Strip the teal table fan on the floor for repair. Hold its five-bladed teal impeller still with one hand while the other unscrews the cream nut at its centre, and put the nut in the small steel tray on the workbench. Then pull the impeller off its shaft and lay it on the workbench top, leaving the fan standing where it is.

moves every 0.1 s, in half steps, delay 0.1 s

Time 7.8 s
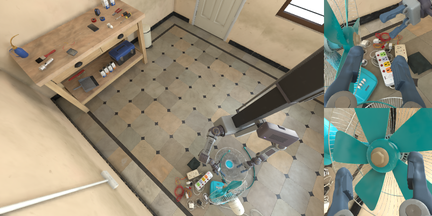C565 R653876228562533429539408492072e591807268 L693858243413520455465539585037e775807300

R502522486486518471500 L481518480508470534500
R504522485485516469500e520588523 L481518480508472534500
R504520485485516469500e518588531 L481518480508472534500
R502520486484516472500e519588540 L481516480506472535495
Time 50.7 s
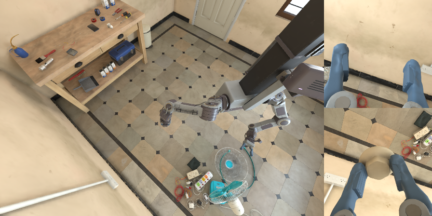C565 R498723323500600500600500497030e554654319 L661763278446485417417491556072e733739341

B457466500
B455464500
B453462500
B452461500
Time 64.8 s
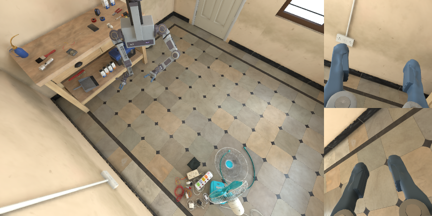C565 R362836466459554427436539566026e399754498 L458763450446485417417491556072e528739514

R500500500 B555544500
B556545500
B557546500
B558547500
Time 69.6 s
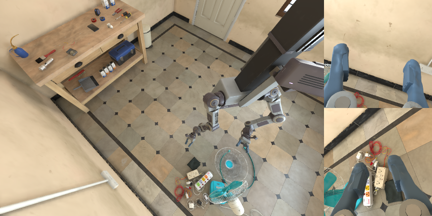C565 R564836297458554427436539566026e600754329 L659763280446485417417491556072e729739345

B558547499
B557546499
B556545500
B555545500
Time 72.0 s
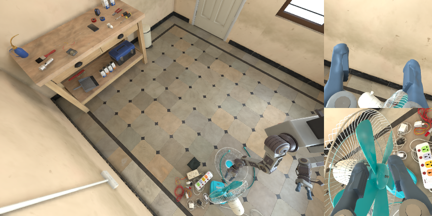C565 R649836223458554427436539566026e690754253 L745763206445485418418491556072e818739269

hold
hold
hold
R500502500 L500502500
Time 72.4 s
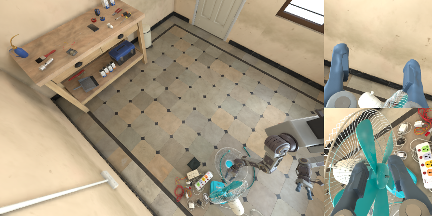C565 R650836223458554427436539566026e690754253 L745763206445485418418491556072e818739269

R500512500e500512500 L500512500e500512500
R500530500e500530500 L500530500e500530500
R500548500e499546503 L500548500e498546501
R500558500e496556506 L500558500e496554502
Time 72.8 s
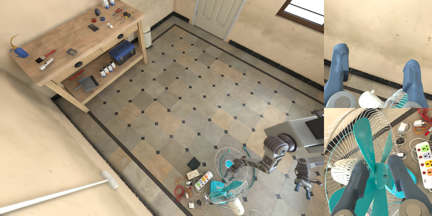C565 R650839223458554427436539566026e690756253 L745766206445485418418491556072e818741269

R500560500e495556509 L500560500e496556502
R500554500e499552503 L500554500e498552501
R500538500e506542490 L500538500e505544497
hold
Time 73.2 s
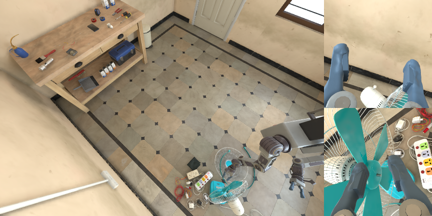C565 R650850223458554427436539566026e689765254 L745777206445485418418491556072e818751269

hold
hold
hold
hold
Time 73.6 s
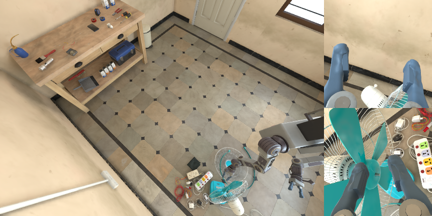C565 R650851223458554427436539566026e690768253 L745778206445485418418491556072e819754268

hold
R505502478
R509502451500500500503
R516502419
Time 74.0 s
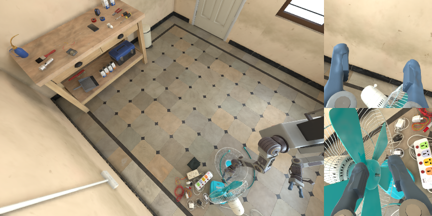C565 R650851223458554427436539566026e690768253 L745778206445485418418491556072e818754268

R517504403500500500504
R512510405
R501516420500498500500
R490522438
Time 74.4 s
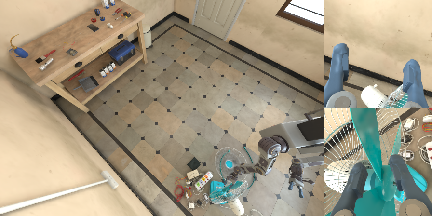C565 R653853205458554427436539566030e689766249 L746778206445485418418491556072e818754269

R484526454
R483524466
R494530483505498496500e448530543
R492520484501500497500e452524539
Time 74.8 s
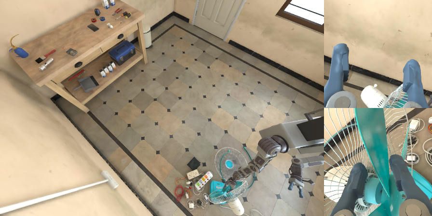C565 R650856197458553427435539565030e681771253 L745778206445485418418491556072e818754268

R489508486e468514525
hold
R492496493499500503500
R499500498498500501470
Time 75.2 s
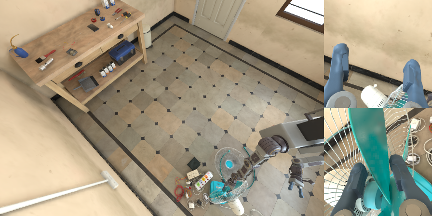C565 R649859195459554427436540566030e675774258 L745778206445485418418491556072e818754268

R500500500
R498500501500500500500
hold
hold
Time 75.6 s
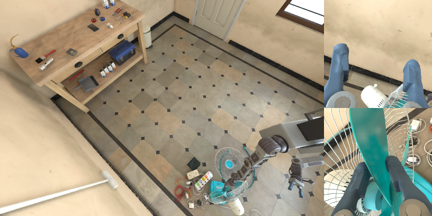C565 R649858194458553426436540565016e675774258 L745778206445485418418491556072e818754268

hold
hold
hold
hold
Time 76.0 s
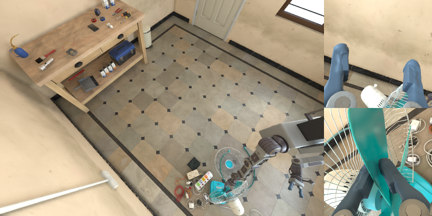C565 R649858194458554427436540565003e675774258 L745778206445485418418491556072e818754268

hold
hold
Re502496490
hold
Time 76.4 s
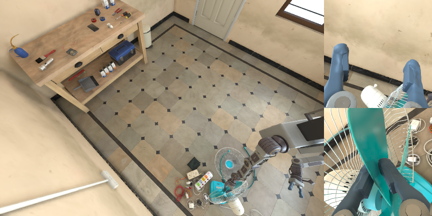C565 R649858194458554427436540566002e675774258 L745778206445485418418491556072e818754268

Re502494486
Re501494488
hold
R500502500
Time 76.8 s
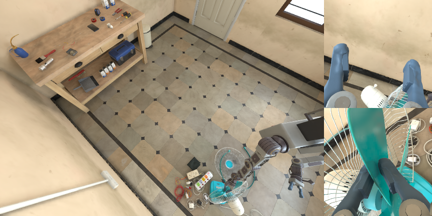C565 R649858194458553427436540566002e675773256 L746778206445485418418491556072e818754268

hold
hold
hold
R496502515
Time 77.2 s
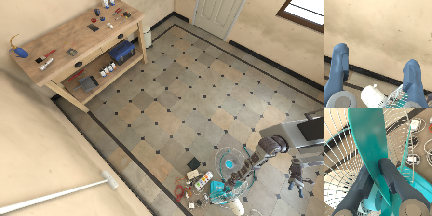C565 R649859194458554427436540566002e675773256 L745778206445485418418491556072e818754268

R488504530
R480506545
R473508555
R471510568
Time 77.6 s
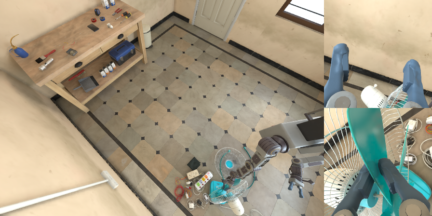C565 R646859200459554426436540565002e676772254 L745778206445485418418491556072e818754269

R465512579
R457512594
R450508602503500501500
R437488600512500507500
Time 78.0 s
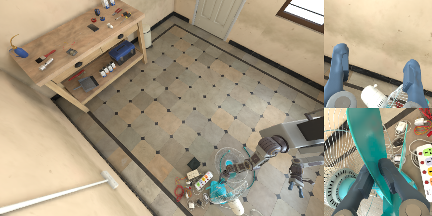C565 R640861215458554427436540565002e674773256 L746778206445485418418491556072e818754268

R428464589520498513500
R419442575528498517500
R414432571532500520500 L499500498
R413426572533500522500e479464443
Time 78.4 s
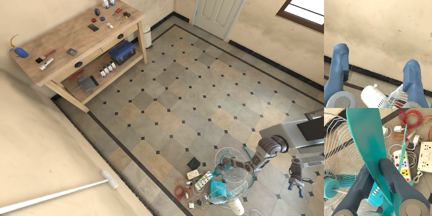C565 R629857229456559432433529568002e672770251 L746778206445485418418491556072e818754269

R413426572533500522500e475468454
R413426572532498520500
R412426570533498522500
R412426570533498522500
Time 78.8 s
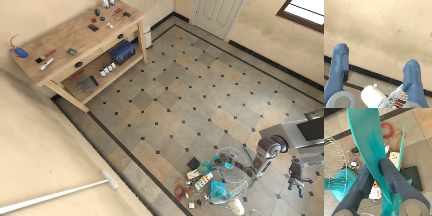C565 R612842244449566446430503571002e669764242 L745778206445485418418491556072e818754269

R413428572535500521500
R413426572535500521500
R413426572533498522500
R413426572533498522500
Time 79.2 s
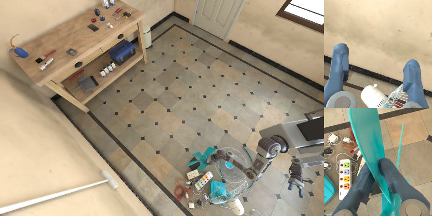C565 R596829257440569460430480568002e666762239 L745778206445485418418491556072e818754269

R413426572535498521500
R415426572535500521500
R414424571535500521500
R415424572535498521500
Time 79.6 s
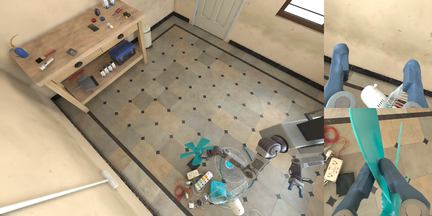C565 R581816270432568473433457561002e663764242 L745778206445485418418491556072e818754269

R413424573535498521500
R413426573535498521500
R415426572535498521500
R414424571535498521500
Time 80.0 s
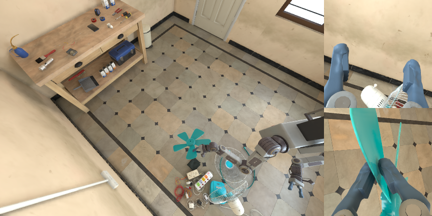C565 R565802282424564486439438549002e658768250 L745778206445485418418491556072e818754268

R415422572535498521500
R413424573535498521500
R413424573535500521500
R413424573535500521500
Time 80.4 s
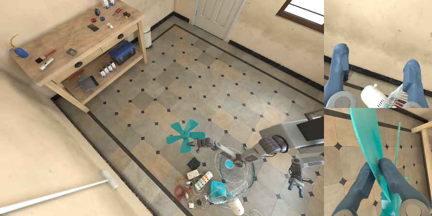C565 R552791293418557496446424536002e650771262 L745778206445485418418491556072e818754268

R415422572535500521500
R417424572534498519500
R419426571534498519500e439470561
R430436561528498517500
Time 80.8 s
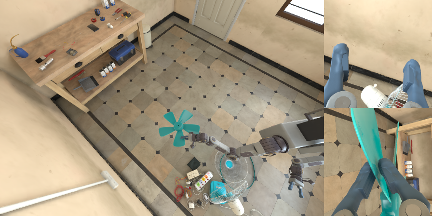C565 R535775308411544507457411516002e639769274 L745778206445485418418491556072e819754269

R447448546522500514500
R469470528515500508500
hold
hold
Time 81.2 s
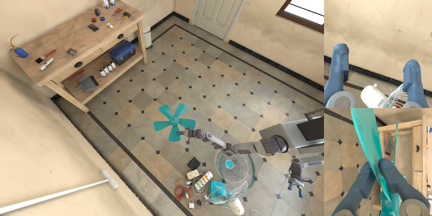C565 R526767315408536511464407504002e631764282 L745778206445485418418491556072e818754269

hold
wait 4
R498500501
hold
R499500503
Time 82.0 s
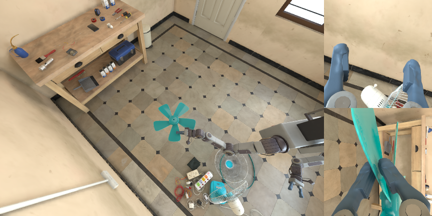C565 R525767315407536511464407504002e630764282 L745778206445485418418491556072e818754269

hold
hold
hold
R500496500 L500498500
R500488500e500490500 L500488500e500490500
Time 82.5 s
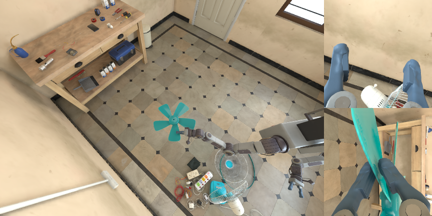C565 R525767316407536511464407504002e630764283 L745778206445485418418491556072e818754269

R500476500e500478500 L500476500e500476500
R500462500e500462500 L500462500e500462500
R500450500e500454500 L500452500e500452500
R500438500e498448501 L500440500e504444498
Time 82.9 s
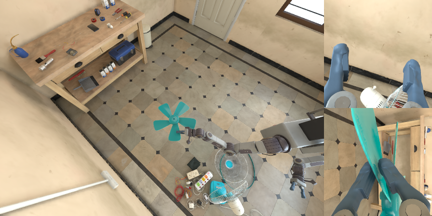C565 R526762316407536511464407504002e630761282 L745773206445485418418491556072e819751268

R500438500e498448501 L500440500e504444498
R500442500e500450500 L500444500e502446499
R500448500e500450500 L500450500e500450500
R500450500e500450500 L500450500e500450500
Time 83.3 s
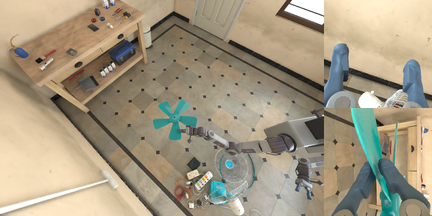C565 R526752316407536511464407504002e630751282 L746763206445485418418491556072e819741268

R500452500e500450500 L500452500e498452501
R500450500e501450502 L500452500e498452501
R498450501e501450502 L498450501e498450501
R498448501e500450500 L498450501e500450500
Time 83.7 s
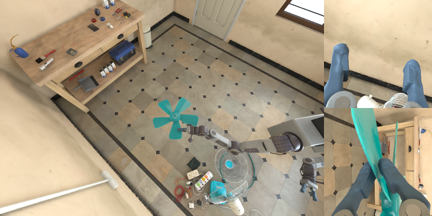C565 R526744316407536511464407504002e630742282 L746755206445485418418491556072e819732268

R500450500e500450500 L500450500e500450500
R500448500e502450499 L500450500e500450500
R500448500e500450500 L500448500e500448500
R500450500e500450500 L500450500e500450500
